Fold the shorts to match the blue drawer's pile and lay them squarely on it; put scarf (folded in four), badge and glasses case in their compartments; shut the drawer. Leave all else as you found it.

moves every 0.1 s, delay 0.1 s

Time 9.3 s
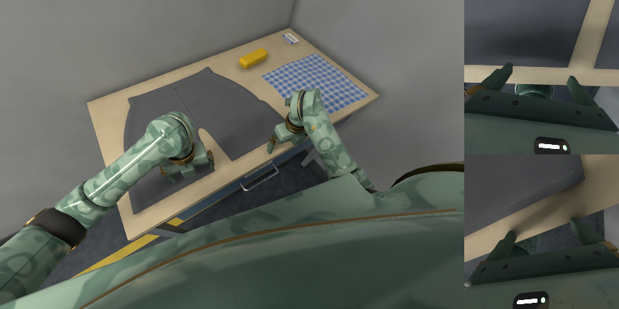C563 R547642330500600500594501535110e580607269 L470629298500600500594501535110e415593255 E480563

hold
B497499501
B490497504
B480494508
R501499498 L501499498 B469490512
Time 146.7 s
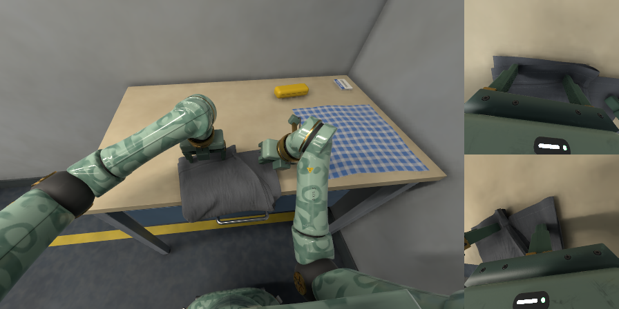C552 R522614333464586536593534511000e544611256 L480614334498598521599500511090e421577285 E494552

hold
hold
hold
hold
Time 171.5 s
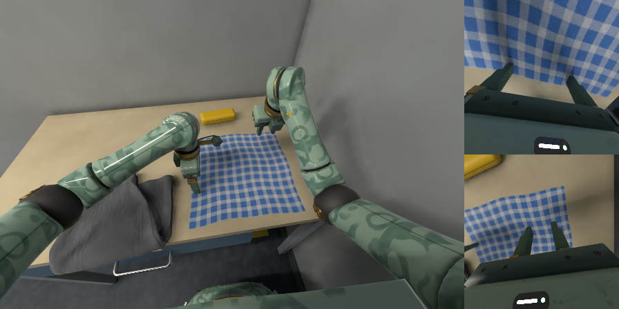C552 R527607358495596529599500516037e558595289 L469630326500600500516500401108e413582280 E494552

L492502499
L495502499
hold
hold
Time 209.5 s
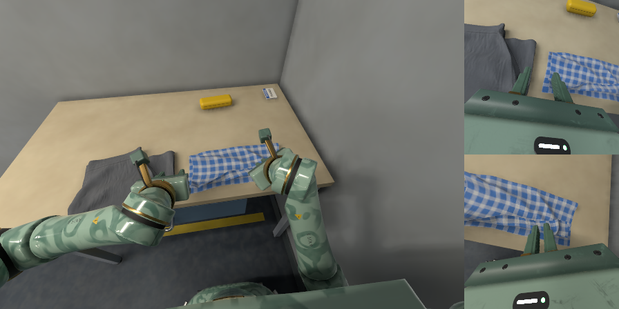C552 R518609328489578562579469553010e551614246 L456604315488565575599500516042e394587261 E494552

R476498503486495494500 L477488505493500499500
R475499502487495495500e492487540 L477489506493500499506
R473501501489495496500e492487534 L476489506493499499500
R470502501490494496500 L476488506493499499505
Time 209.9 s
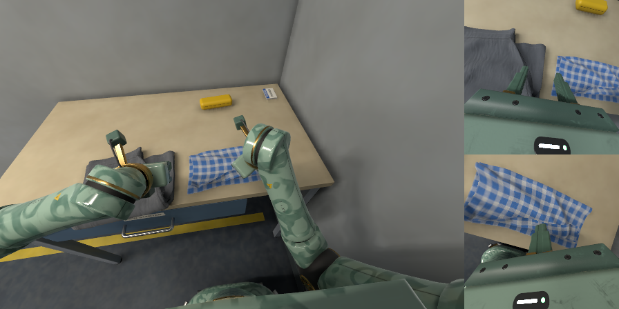C552 R508609329492589546572473564000e546609263 L446599317489573567599500516053e385578260 E494552

R468504501490494497500 L476488505493500499500
R467504500490494497500 L476489504494500499506
R466505499491494497500e481485518 L476490504494500499500
R466505499491494497500 L475490504495500499506
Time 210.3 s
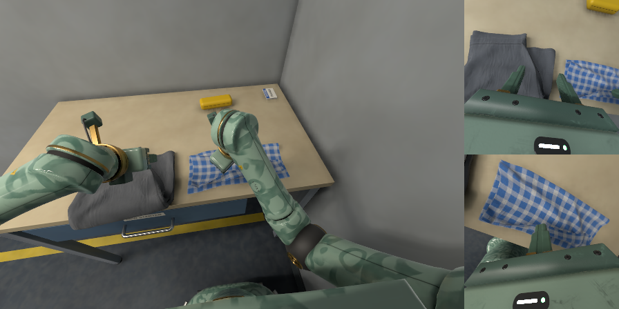C552 R493611329494595532565479573000e538603272 L436595319490580560599500516064e378570257 E494552

R468507499491494497500e478484512 L475490504496500499500
R470507499492494497500e483484513 L476491503496500499500
R481504499495496499500e499487517 L485494502
Re514492519
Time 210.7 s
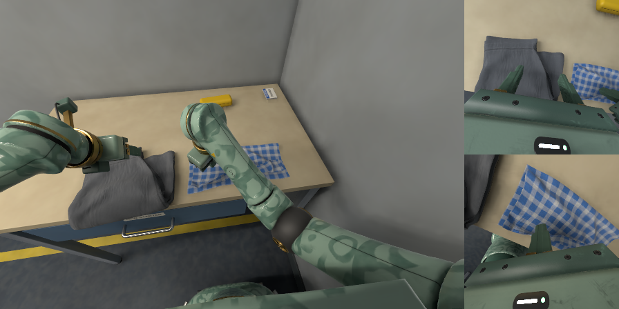C552 R482614329497598521558485580000e533596279 L427592321492583555599499516070e373564252 E494552

R501500500e520493519
Re519493518 L501500499
Re517491518
R495503499e508493511 L495499500499500500506
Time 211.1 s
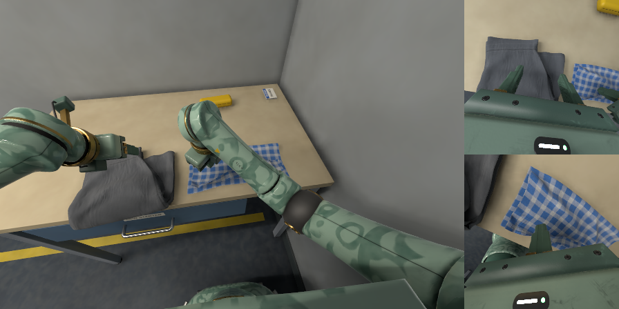C552 R482614329496598521558485580000e541593287 L427592321491583555599500516070e373564252 E494552

R485510499499499500500 L485495502498500500500
R480515498 L479494502497500500506
R481516497 L479494501497500500500
R488512498 L487496501498500500500
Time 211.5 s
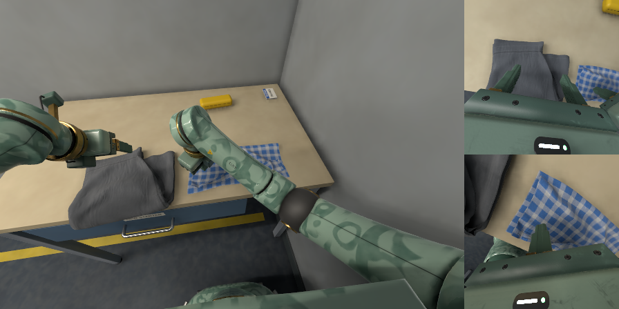C552 R475620328497598520557486581000e535593284 L419590321491585552599500516080e370560248 E494552

R496506499 L495497501
hold
R500499499 L500500500500500500500
L500500499
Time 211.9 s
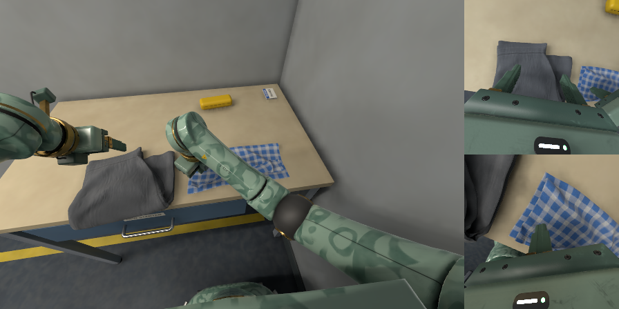C552 R473621328496598520557486581000e533594282 L418590322492585551599500516080e369559247 E494552

hold
R500501499
R499504497
R498507495
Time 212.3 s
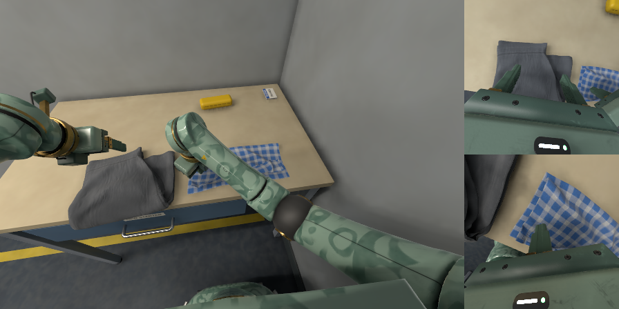C552 R473622327496598520557486581000e533595281 L418590322492585551599500516080e369559247 E494552

R498510493
R499510490500501499500
R501508488e504506496
R503506487
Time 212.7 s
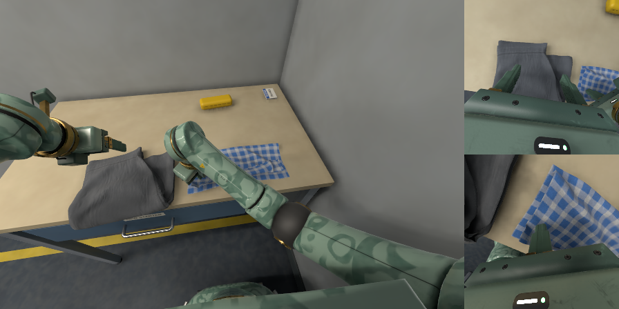C552 R473626324497598520558485580000e533597278 L418590322492585551599500516080e369559247 E494552

R506503487
R509500489
R511500492
R513500496
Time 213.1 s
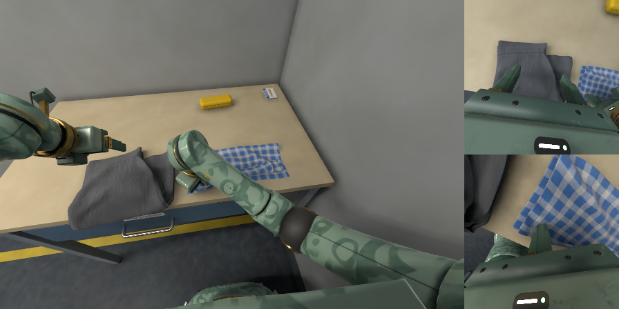C552 R476626319497598520558485580000e537600277 L418589322492585551599500516080e369559247 E494552

R515500500
R516500502
R517500502
R517499502e517501504
